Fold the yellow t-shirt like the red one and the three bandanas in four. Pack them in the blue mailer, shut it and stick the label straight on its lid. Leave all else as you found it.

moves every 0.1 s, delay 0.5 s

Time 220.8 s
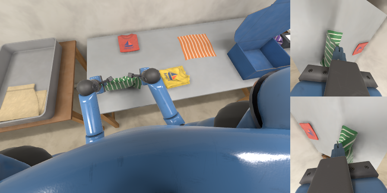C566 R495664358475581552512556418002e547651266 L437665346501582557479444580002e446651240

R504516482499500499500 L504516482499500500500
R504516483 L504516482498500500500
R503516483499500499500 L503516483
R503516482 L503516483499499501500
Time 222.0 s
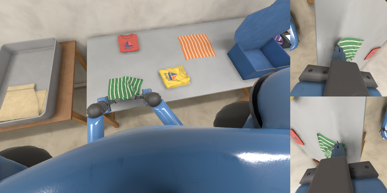C566 R500687333479585549514552416002e563649245 L442688321499585553480448583002e448647212

R502507489 L502506489499500501500
R501504493 L501504492
R501502496 L501502496
hold
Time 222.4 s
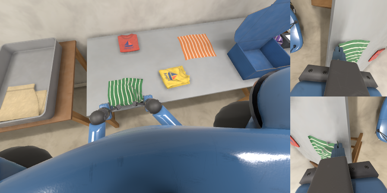C566 R501692326480586548514551415002e569648241 L443693314499586552480449584002e448645204

R500500499 L500500499
hold
L500500500
R500499500500500499538 L500500500500500500538
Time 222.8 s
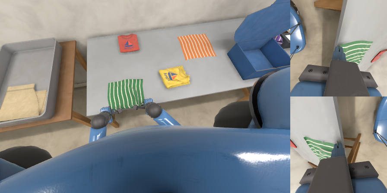C566 R502695321481586547515550415002e572647240 L444696309498586550481450584002e447643200

hold
R500499500 L500499500
R500498500 L500498500
L500498500
R500498500 L500498500
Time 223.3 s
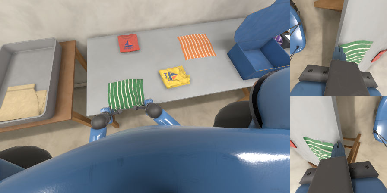C566 R502695321481586547515550415002e573646240 L444696309498586551480450584002e447643199

R501497500 L500497500499500500500
R501492501499497498500 L500491499498503502500
R502486501498493495500 L500486498497507504500
R502483502498491493500 L500484498495509505500
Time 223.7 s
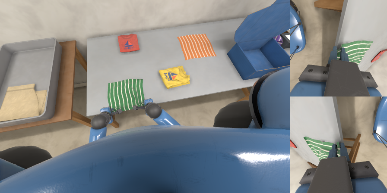C566 R502695321482586547515550415022e573647240 L444696309498586551481450584022e447643199

R501484504498490493500 L500484498494510506500
R499488506498489492500 L500487499494511506500
R498492507497488491500 L501492499494512506500
R497496508497487492500 L501496499495512505500
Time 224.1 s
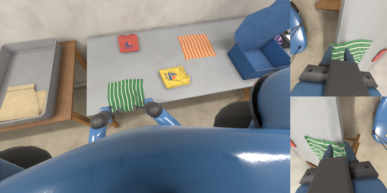C566 R503693321482587546517549415040e572647240 L444694308498587549483451586040e447643199

R496499508498486494500 L501499499495512504500
R493500510498485494500 L501501500495511504500
R491500513498486494500 L502501500496511504500
R489500516498486494500 L503501500496512503500
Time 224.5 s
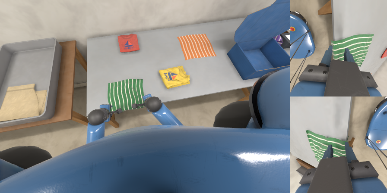C566 R503687322485590541535544417040e568648243 L444687307497590543500457590040e446645203

R487500518498486494500 L503501501495512503500
R485500521499486494500 L503501501495511503500
R485500521499486494500 L504501501495511503500
R484500521498486494500 L504501501495512504500
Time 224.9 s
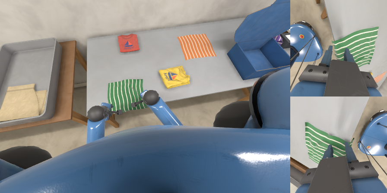C566 R500686327487593534559535427040e561650249 L445686307498594535522466592040e446646208

R484500522498486494500 L504501501495512504500
R484499522498486494500 L504501501496511503500
R484499521498486494500 L505501501496511503500
R484499519499486495500 L505501501495511503500
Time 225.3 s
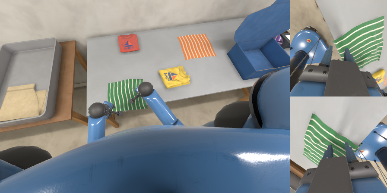C566 R495686334489595530574528439040e552651258 L446687307499595530537473589040e446647212

R485500518499486495500 L505501502495511503500
R484500518498486495500 L506501502496512503500
R483501519498486495500 L507502503496513502500
R481503520498486496500 L510503505496514500500
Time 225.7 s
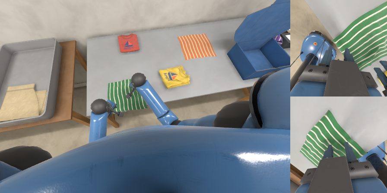C566 R488686345492597524589517459040e542650270 L448688308498597523556482581040e445649216

R479506521497486497500 L512503506496515499500
R478509521497486498500 L514503507496515499500
R479510520498487498500 L515504507496515500500
R480511517498488498500 L516504508496514500500
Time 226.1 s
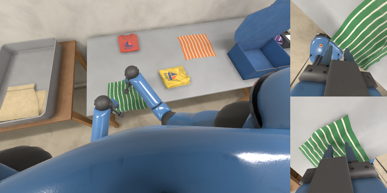C566 R480686353495598520597509479040e534646280 L451688309497599516570490571040e445650221

R482511514498488498500 L515504507496513499500
R486509510498490498500 L513503506497510499500
R489507507499493499500 L510502505498508500500
R492505505499495500500 L506501503499505500500
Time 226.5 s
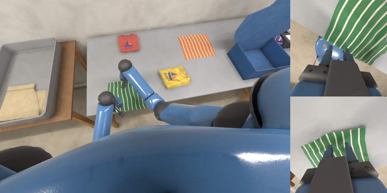C566 R471690363497599515600503500040e525640291 L456690312501599510584494553040e445650228

R496502503 L504501502499503500500
R499500501500499500500
hold
hold
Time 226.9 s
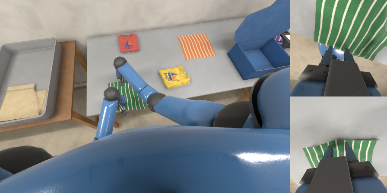C566 R464694368498599511599500516040e517633300 L462691314502600505593496538040e446651235

R500500499
hold
R500501500
hold
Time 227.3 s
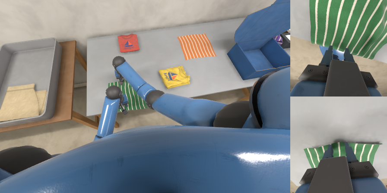C566 R462695370498599510598500520040e515630303 L464692315502600504594497534040e446651237

R501502500
R501503500
hold
hold
hold
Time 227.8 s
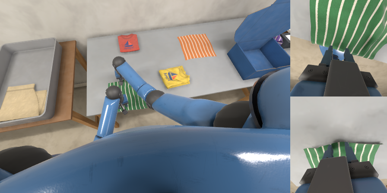C566 R462696369498599510598500520040e515631302 L464692315502600504594497534040e446651237

R500500500
hold
R500501500
R500502500
R500503500
R500503500
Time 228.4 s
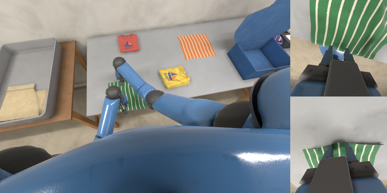C566 R463697369498599510598500520040e515631302 L464692315502600504594497534040e446651237

R500503501
R500502501
R501503500
hold
hold
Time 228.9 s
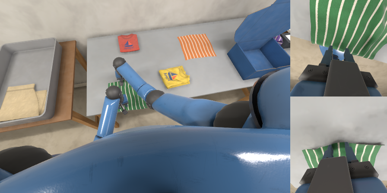C566 R462698370498599510598500520040e515630303 L464692315502600504594497534040e446651237

R501503500500500500497
hold
R500504500
R500504500500500500497
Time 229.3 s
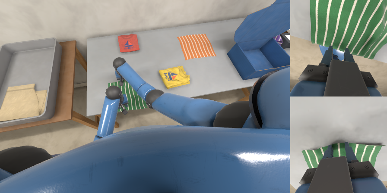C566 R462698370498599510598500520040e515630303 L464692316502600504594497534040e446651237

hold
R501503499500500500497
hold
R501504499500500500497
hold
R501504499500500500497
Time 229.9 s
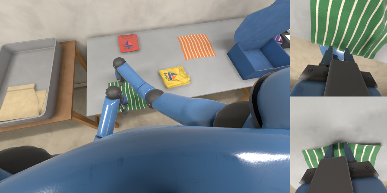C566 R462698370498599510598500520034e514630304 L464692316502600504594497534040e446651237

hold
R500503499499500500497
hold
R501504499500500500497
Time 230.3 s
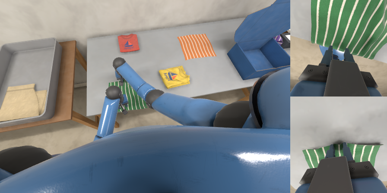C566 R462698370498599511598500520029e515630303 L464692316502600504594497534040e446651237

L500500500
R501503499500500500497
hold
R500504499500500500497
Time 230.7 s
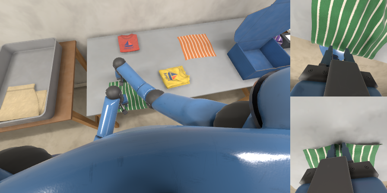C566 R462698370498599510598500520023e514630303 L464692316502600504594497534040e446651237

hold
R501504499500500500497
hold
R501503499499500500497
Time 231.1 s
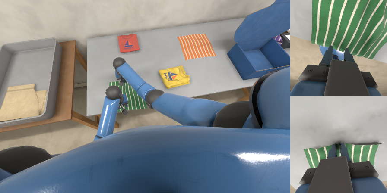C566 R462698370498599511598500520017e515630303 L464692316502600504594497534040e446651237

hold
R500504499500500500497
hold
R501503499
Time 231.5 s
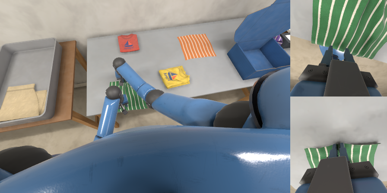C566 R462698370498599511598500519012e514630303 L464692316502600504594497534040e446651237

hold
R500504499
R500504499500500500496
hold
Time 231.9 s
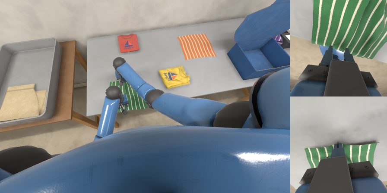C566 R462698370498599510598500519002e514630303 L464692315502600504594497534040e446651237

hold
R501503499500499500508
hold
R501504499
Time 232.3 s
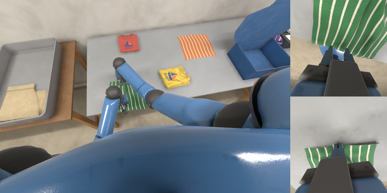C566 R462698370498599510598500519002e515630303 L464692316502600504594497534040e446651237

hold
hold
R501503499
hold
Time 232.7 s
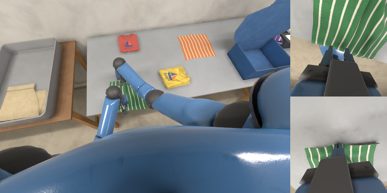C566 R462698370498599511598500520002e515630303 L464692316502600504594497534040e446651237

hold
R501502499499500500505 L500500501500501500500
R500501500 L500501502499502500500
R500499502 L501502504499504500500
R500497504500501499500 L503503505499506501500
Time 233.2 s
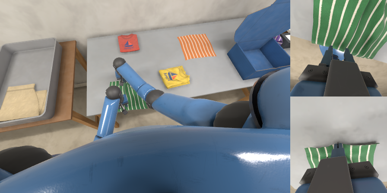C566 R462698370498599511598500520002e515630303 L464692316502600504594497534040e446651237

R499497507 L506503504499506502500
R498498508 L508502504498505501500
R498499509 L509502504498504500500
R499500508 L510502503499503500500
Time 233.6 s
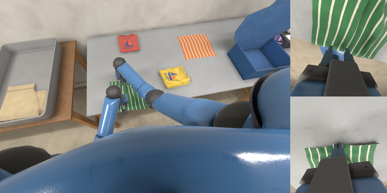C566 R462698370498599510598500520002e515630303 L464692316502600503594497533040e446651238

R499499507 L509502503500502501500
R499500506 L508501502500502501500
R499500504 L506501501
R499499502
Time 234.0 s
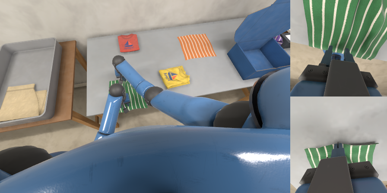C566 R462697373499599510598499519002e513627306 L467693318501600500597499524040e447651241

R500500501 L501500501
hold
hold
hold
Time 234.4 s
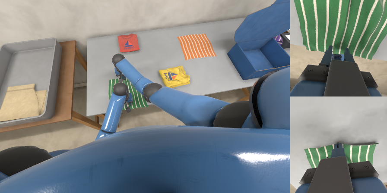C566 R461697376499600510598499519002e511624309 L470694319500600500598500521040e448651244

L501501499
L501503498
L501505497
L502507497
L502506497
L501504498
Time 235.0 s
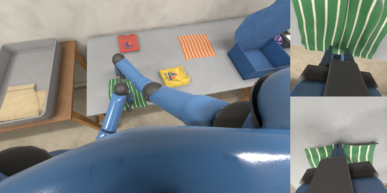C566 R461697377498599510598500519002e511623309 L471694319500600500598500521040e449651244

hold
hold
hold
L500500500
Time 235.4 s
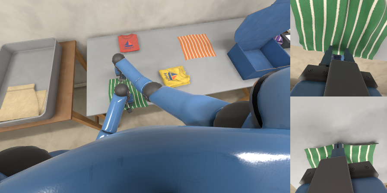C566 R461697377498599510598500519002e511623309 L471697319500600500598500521040e448651243

L500502500
L500503500
L500503500
L500503500
hold
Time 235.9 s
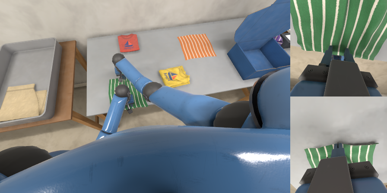C566 R461697377498599510598500519002e511623309 L472698318500600500598500521040e448651243

hold
hold
hold
hold
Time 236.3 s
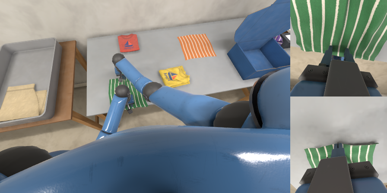C566 R461697377498599510598500519002e511623310 L472698318500600500598500521040e448651243

L500503500500500500497
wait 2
L500503499500500500497
hold
L500502499500500500497
hold
